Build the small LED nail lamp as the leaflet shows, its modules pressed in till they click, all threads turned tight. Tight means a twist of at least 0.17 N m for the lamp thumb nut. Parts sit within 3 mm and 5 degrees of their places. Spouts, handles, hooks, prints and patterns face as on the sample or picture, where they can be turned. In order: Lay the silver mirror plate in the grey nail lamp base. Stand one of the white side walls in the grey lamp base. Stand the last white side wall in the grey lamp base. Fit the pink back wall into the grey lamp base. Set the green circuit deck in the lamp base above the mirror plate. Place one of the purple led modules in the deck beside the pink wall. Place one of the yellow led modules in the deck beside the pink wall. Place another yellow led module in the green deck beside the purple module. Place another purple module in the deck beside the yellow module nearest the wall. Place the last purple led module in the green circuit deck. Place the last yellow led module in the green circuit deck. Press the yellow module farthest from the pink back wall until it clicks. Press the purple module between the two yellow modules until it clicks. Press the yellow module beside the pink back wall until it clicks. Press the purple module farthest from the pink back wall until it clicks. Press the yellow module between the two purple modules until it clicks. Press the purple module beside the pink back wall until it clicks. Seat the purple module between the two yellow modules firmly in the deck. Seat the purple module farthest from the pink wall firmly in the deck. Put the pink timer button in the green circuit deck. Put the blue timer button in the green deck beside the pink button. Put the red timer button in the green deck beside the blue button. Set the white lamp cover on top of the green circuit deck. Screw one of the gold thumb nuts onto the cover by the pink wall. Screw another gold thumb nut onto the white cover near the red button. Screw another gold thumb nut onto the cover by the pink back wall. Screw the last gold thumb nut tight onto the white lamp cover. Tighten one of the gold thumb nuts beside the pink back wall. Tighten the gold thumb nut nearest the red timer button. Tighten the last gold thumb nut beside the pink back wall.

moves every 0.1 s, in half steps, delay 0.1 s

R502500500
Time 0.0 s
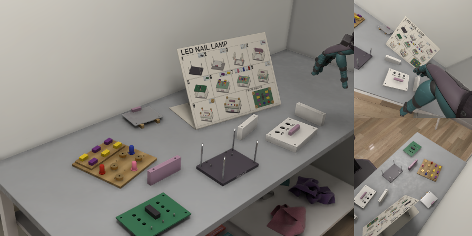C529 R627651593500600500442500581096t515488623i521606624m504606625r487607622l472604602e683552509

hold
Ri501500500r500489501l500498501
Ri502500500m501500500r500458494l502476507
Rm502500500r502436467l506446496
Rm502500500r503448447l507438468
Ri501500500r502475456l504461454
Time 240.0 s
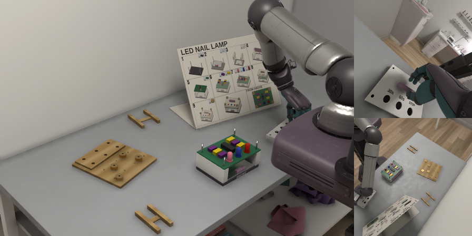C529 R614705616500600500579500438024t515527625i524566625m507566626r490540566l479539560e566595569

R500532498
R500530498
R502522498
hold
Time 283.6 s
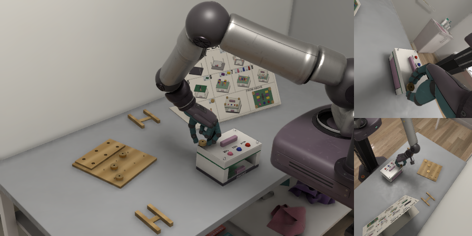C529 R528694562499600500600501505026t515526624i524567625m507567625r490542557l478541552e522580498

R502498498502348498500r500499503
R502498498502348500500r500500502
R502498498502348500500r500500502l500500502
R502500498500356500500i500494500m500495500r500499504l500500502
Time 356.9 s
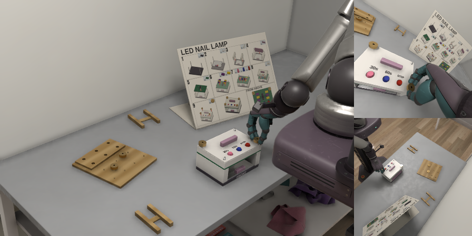C529 R571695570498600500465500594018t514529624i523561625m506562625r490541558l479540553e633573566

R503500495499650496500i499497499r500501499
R501498496499650496500l500501499e437586539
R501498496499642496500r499501499
R499498494500628498500
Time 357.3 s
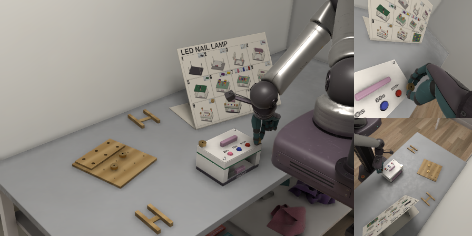C529 R572695570499600500545500589018t515529624i523561625m506562624r490542557l478541551e620585575

R499498494498606498500e484554513
R499498496498584500500
R499500496498558500500t502514497i499494499m500495499r500501500
hold
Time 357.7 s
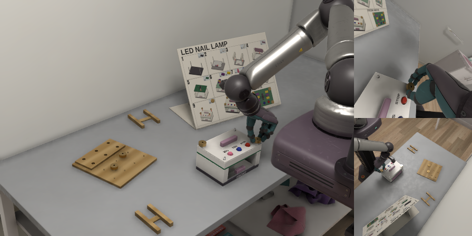C529 R571695569500600501589500545018t516529624i523562625m506562624r490542556l478542551e617594577

hold
hold
hold
R501496496t501510497i499495498m500497498
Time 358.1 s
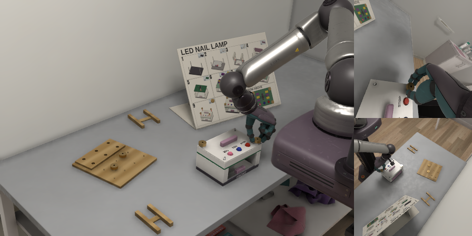C529 R572695569500600500595500532017t516530624i523562626m506562625r490543556l478542551e617596578

R501492496500492500500t500503499i500498499m500499499
R501492496500454500500t500499500i500501500m500501500e505480497
R502494498500410500500t500497500i500503500m500503500e509460492
R502496498500374500500t500496500i500504500m500505500
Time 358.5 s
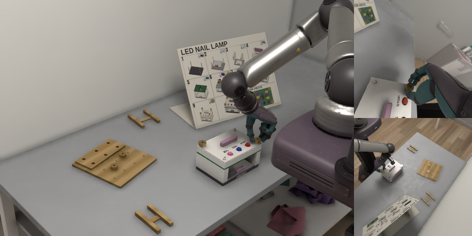C529 R572694569500600500590500543020t516527625i524563626m506563625r490543556l478542551e617595577

R502498498500356500500e530428478
R500498498500352500500t500499500i500504500r500499501l500499501
R499498496500350500500t499501500i500502500r500500503l501497503e567420460
R499496496500350500500m500501501r500498506l500499504
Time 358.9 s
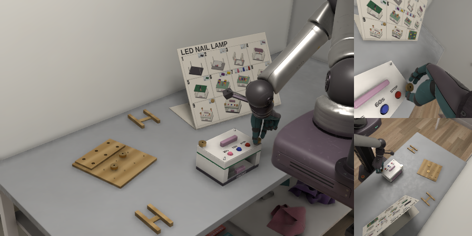C529 R572694570500600500535500594028t516525625i524568625m507567625r490542557l478541551e620585574

R499496494500348500500r500499504l500499503e591420437
R501498494500348500500l500500505
R503498493500348500500r500500502
R505498495502348500500e601472435
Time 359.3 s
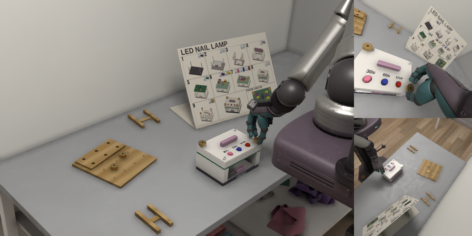C529 R571694570499600500464500593028t515525625i524568625m507568626r490541561l478539555e633572566

R507500496502348500500r500500502l501500502
R510502498502348498500r500500502
R513502502502348498500e597578476
R511500504502350498500r500499501e567594499
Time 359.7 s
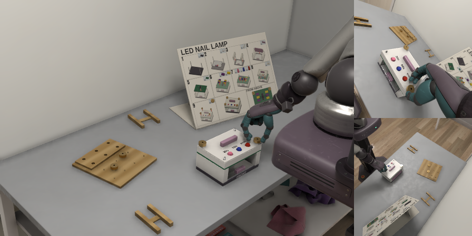C529 R570694569500600500403500525028t516525625i524568625m507568626r490541564l479539559e648570557

R507500507500358500500i500495500m500494500r500499502l500500501e531594520
R505502505498396500500t500501500e507570525
R503506504i500495500m500494500
Rt500504499i500499499m500499499
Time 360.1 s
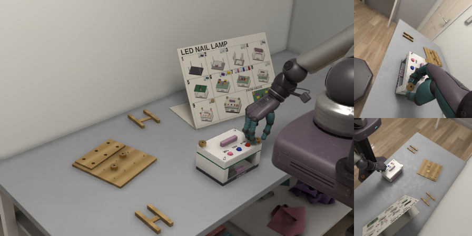C529 R572694569500600501410501456023t515526625i524564626m507564626r490540566l478539560e655583558

R500504498500500500500t500508498i499498499m500497498r500500498l500500498
R502502498500544500500t501513497i499496498m499495497r500500497l501500497
R501500496500590500500t501512497i499494499m499494498
R501498496500626500500t501512497r500500497l501501497
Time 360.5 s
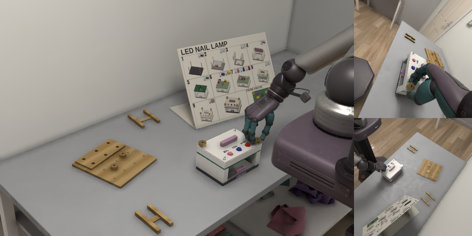C529 R572695569500600500408500461019t515530624i523563625m506563625r490540564l479539558e655585559

R499498496500644502500m500494498r500500497
R497498496500650502500t503512497l501500498
R500498498500652502500i499495499m500494498r500500497l500500498e397442535
R500498500502652500500t504514497l500500498
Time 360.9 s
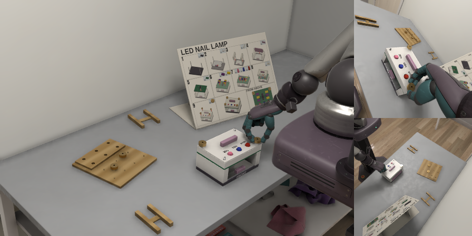C529 R571695569499600499407500536018t513529624i523561625m506562625r490540561l479540555e650572557

R504498499502652498500e396514560
R504500499501650496500t505515496i500498499r500501497l500501498
R505500497501650496500e403564566
R505500497499650496500
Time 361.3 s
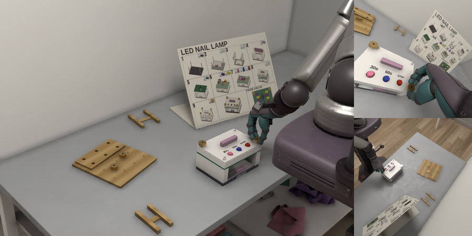C529 R571695570498600500465500594018t513528624i523561625m506562625r490541558l478540553e634571565

R503500495499650496500r500501499l500501499e415582554
R501500496499650496500
R501500496499648496500e446582535
R501498496500630498500i499496499r499501499
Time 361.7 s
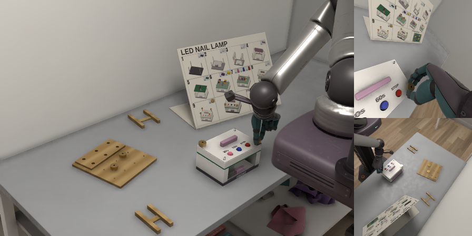C529 R571695570499600500536500593018t515529624i524562625m506562625r490542557l478541551e621583574

R501498496500608498500
R499498496500582498500e492542512
R499500496500562498500
R500500498500546500500
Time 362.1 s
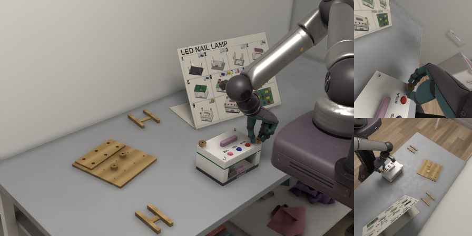C529 R572695569500600501587500550018t516529624i524562625m506562625r490542556l478542551e616592577

R500500498500534500500
R502500498500522500500
hold
hold
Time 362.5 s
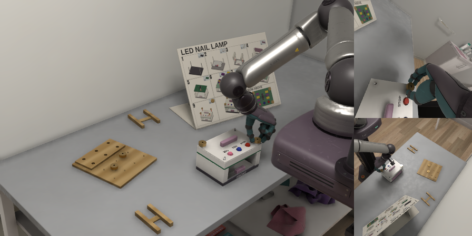C529 R571695569500600501594499533017t516529624i524562625m506562625r490542556l478542551e616596578

R502498498t501514496i499495498m500496499r500501500
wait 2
R502496498t500507498i500497499m500498499
R503492495500492500500t501500500i500500501m500500499r500499500
R503492495500454500500t500498500i500502500m500502500
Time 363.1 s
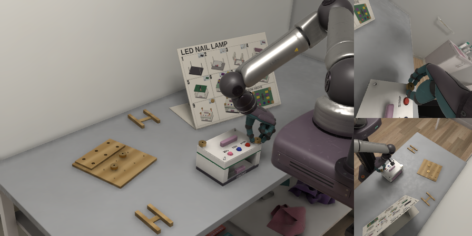C529 R571695569501600500595499532018t516529624i524563625m506562625r490543556l478542551e616596578

R504494497500410500500t500496500i500504500m500504500e509458492
R502496498500374500500
R502496500500358500500i500502500m500502500e532432477
R500498498500352500500t499500500i500501500m500502500r500500503l500499501
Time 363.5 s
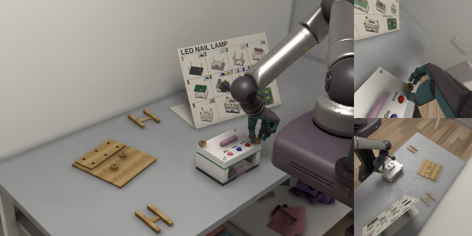C529 R572694569500600500569500572026t516525624i524567625m506566625r490542556l478542551e617590577

R502498498500350500500r500499504l501497503e567422458
R499498496500350500500i500501500r500497505l501498505
R499496496500350500500r500499506l501499503e592422439
R501496496500348500500l500500502
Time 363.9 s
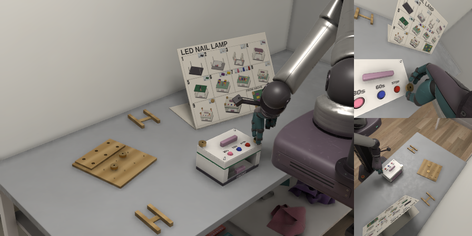C529 R572694570500600500505500600027t515525624i524567625m506567625r490541560l479539554e625578571

R503498495500348500500r500501503l500500502
R505498495500348500500e603474434
R507500496500348500500r500500501
R510500498502348500500l501500502
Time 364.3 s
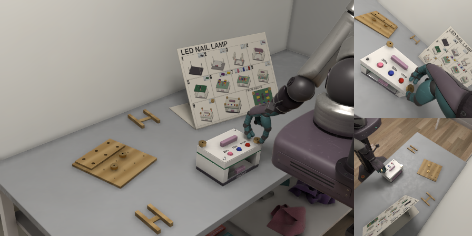C529 R570694569499600500422500563027t515525624i524568625m506568625r490541565l478539557e639568561

R513502502502350498500e599580476
R511502504502350498500e571594498
R507500507500358500500t500505500i500495500m500495500r500500501l500500501e531594520
R503502505498398500500e507572525
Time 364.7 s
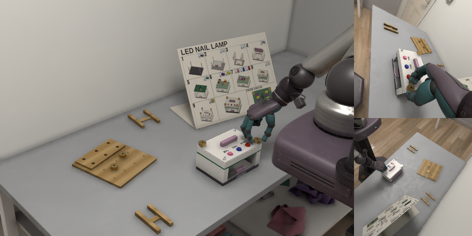C529 R571694569501600501401501484027t515525624i524568625m506567625r490540565l479539559e654577556

R501504504498442500500t500505500i500495500
Rt500501500i499500500m501500500
R500504500500500500500t500505498i499498499m500498499r500500499l500500499
R500502498500544500500t500510497i499495498m500495498r500500497l501500497
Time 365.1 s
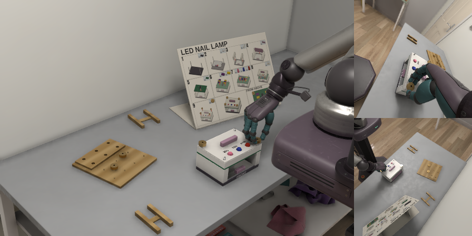C529 R572695570500600500413500451020t515529625i524564626m506564625r490540566l479539559e655586559

R501502496500592500500t501513496i499493498m500494497
R501500496500626502500i499494499r500500497
R499498496500642502500r500500497l501501497
R499498496500648502500e411414516
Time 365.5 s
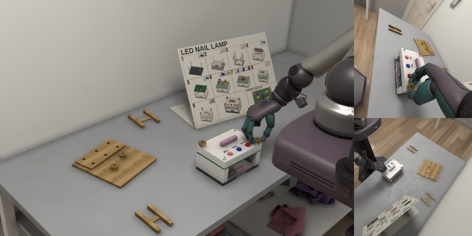C529 R572695569500600500400500496018t515530624i523562625m507563624r490540563l479539557e656580556

R500498498500652502500r500500497
R502498500502652500500i500497499m499495499r500500497l500500498e388474549
R504500501502652498500
R504500499501650496500t504515496i500499499r500501497l500500498e393540566
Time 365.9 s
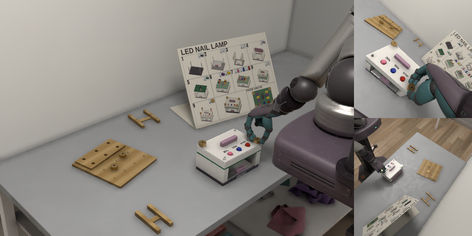C529 R571695569498600499430499571018t513528624i523561625m506563625r490540559l479540553e642569560

R506500499501650496500l500501498
R505500497499650496500i499498499e402574561
R503500495499650496500r499501499e413582554
R503500495499650496500
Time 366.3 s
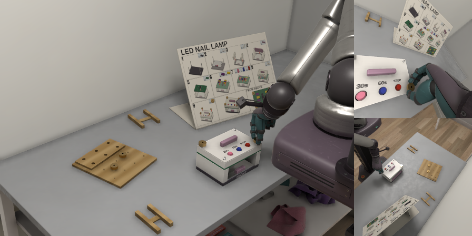C529 R571695570498600500506500600018t515529624i523562625m506562625r490541557l479541551e626576570

R501500496499648496500e446582535
R499498496499630496500r500501499l500501500
R499498496498608498500
R499498496498582498500
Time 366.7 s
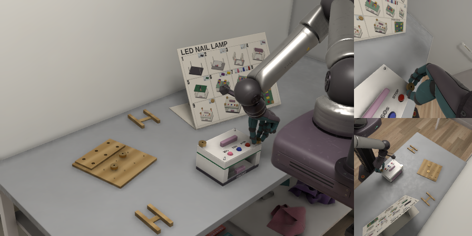C529 R572695569500600501574500567018t515529624i523562625m506562625r490542556l478541551e617589576

R499500496500562500500e502532508
R499500496500546500500
R502500498500534500500
R502500498498522500500
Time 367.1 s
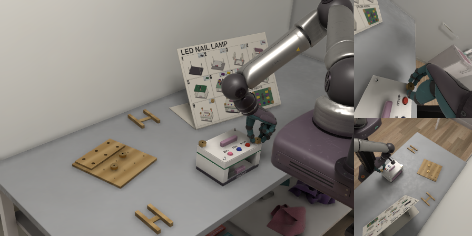C529 R571695569500600501591499541017t515530624i523563625m506562625r490542556l478542551e616594577

hold
hold
hold
hold
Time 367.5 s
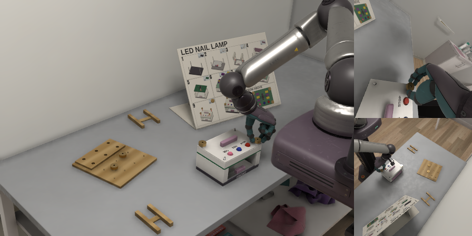C529 R571695569501600500595499532017t515530624i523563625m506562625r490542556l478542551e616595578

R501496496t501507498i500498499m500498499
R501492496500494502500t500501500i500499500m500500501
R501492496500454502500t500498500i500502500m500502500
R502494498500410502500t500497500i500503500m500504500e506458491
R502498498500374500500
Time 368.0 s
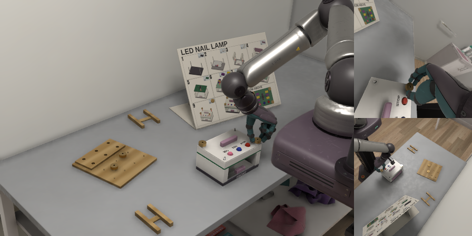C529 R572694569500600500590500543021t515527624i524564625m506563625r490542556l478542551e616594577

R500498498500358500500e528434478
R500498498500352500500m500502500r500500503l501498502
R500498498500350500500i500501500m500502500r500499504l501498503e565422460
R500498498500350500500r500499503l501497504
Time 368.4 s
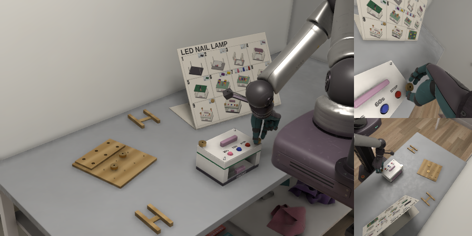C529 R572694570500600500535500594025t515526624i524566625m506566625r490542558l479541552e619584574

R499498496500356500500t500504500i500497500m501496500r500498508l500499507e582428443
R503502493500394498500t500500501m501496500
R505506493m500496500
R503506495500474500500t499500500i500499501m500500501
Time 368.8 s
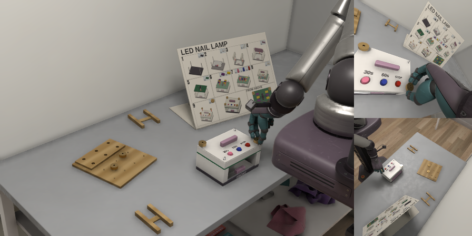C529 R572694570500600500470500595022t515527624i524564625m506564625r490540565l478539559e630572567

R500504498500500502500t500506499i499499500m500499500r500500499l501500500
R498502498500544502500t501511497i499496499m500497498r500500497l501500497e480530522
R498500498500592502500t501514496i499494498m500494497
R498500498500626500500r500500497e429574551
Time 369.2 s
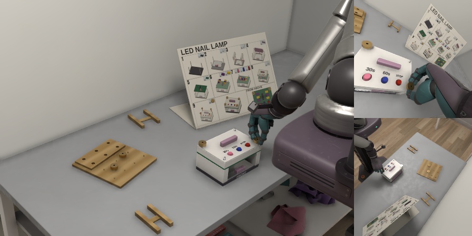C529 R572695569500600500471500596019t514530624i524564625m506563625r490540564l479539558e632573566

R500500498500642498500t503513497i499495499m500494499r500500497l501500497
R499500496500648498500t505513497r500500497e433588544
R501498496500648498500r500500497
R501498496500630498500t507514497r500500497l500500498
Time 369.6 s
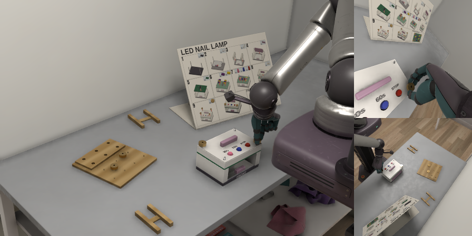C529 R571695569499600500545500589017t512530624i524562625m507562625r490540561l479539555e621584574

R501500496500608498500e481560516
R499500496500584498500m499494497r500501497l500500498
R501500496500564498500
R502500498500546500500
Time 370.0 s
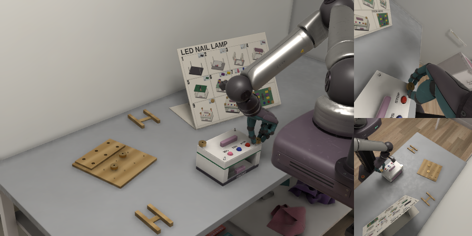C529 R571695569500600500587500550017t512531624i524563625m507563625r490540558l479539553e617594577

R502500498500534500500t507512496r499501499l500501499
R502500498500522500500
hold
Ri499494498m500496499r500502499l500501499
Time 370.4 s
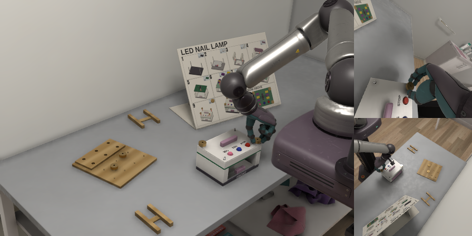C529 R572695569500600500594500533016t513531624i524564625m506561624r490541557l478540552e617597578

hold
R500498500
hold
R500496500t504506499i499497499m500498499
R500492500t500499500i500499500m500499500
R500490500500478500500t500498500i500502500m500502500
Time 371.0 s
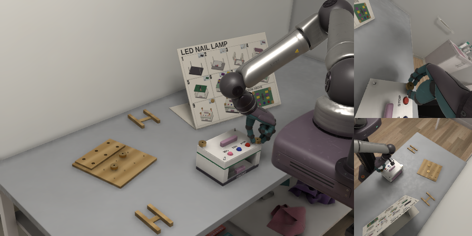C529 R571695569500600500595500532017t513531624i524564625m506562625r490543556l478541551e617597578

R500492500500436500500t500497500i500504500m500503500e505470495
R502494500500398500500i500503500e510454490
R502498498500374500500
R503500495500388500500t502505500i500495500m500496500r500498510l501498509
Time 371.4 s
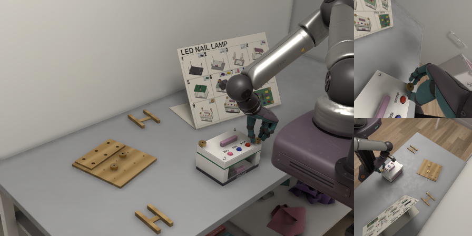C529 R571694569500600500583500555023t513528624i524567625m506564625r490543556l478541551e617593577

R501506496500426500500t502505501e518470490
R501508496i500494500
Rt501500500i499499500m501500500
R500506498500506500500t501510496i499496498m500496498r500500499l500500499
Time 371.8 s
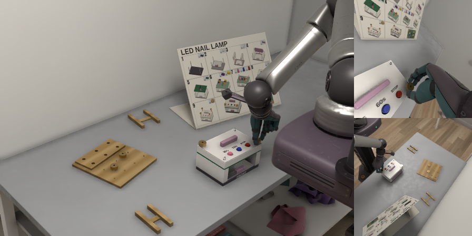C529 R572695569500600500547500588019t515529625i524563626m506562625r490541566l479539560e620587575

R500504498500526500500t502520493i498491497m500492497r500500497l500500497
R498502500500546500500t502526490i498488496m499488495l501500497
R496500501500564500500r500500497e484536511
R496500503500576500500t504524491r500500497l501501497
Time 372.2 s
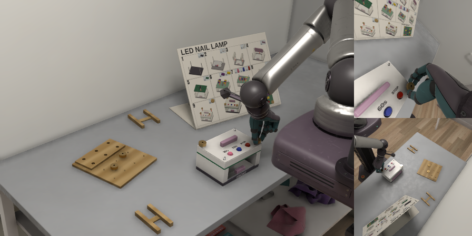C529 R571695569500600500558500581016t512531624i524562625m506562625r490540563l479539557e619589576

R498500502500582500500t507524491
R500500500500580500500m499487495r500500497e498542509
R500500500500572500500t511524492r500501497l500500498
R500500500500556500500
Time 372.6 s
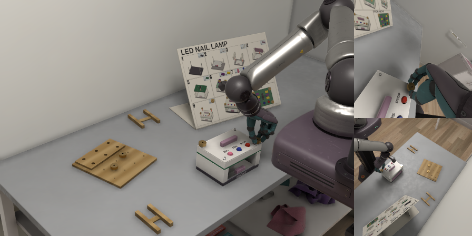C529 R571695570500600500587500550015t508532623i524561625m506562625r490541560l479540554e617595577

R500500500500536500500t514524492r500501497l500500498
hold
hold
Rt515524491m500487494r499501499l500501499
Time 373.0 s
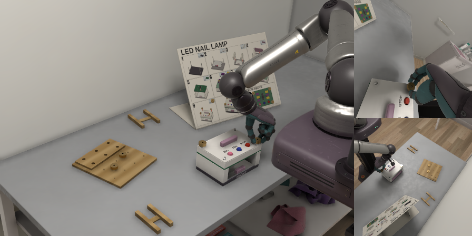C529 R571695570501600500594499533014t508532623i524561625m505562625r490541557l479540552e617598578

hold
Rt512518494i498492497m500490496r500501499
R500496502t503506499i499497499m500497499r501500500
R500492502t499499500i500501500m500501500l500499501
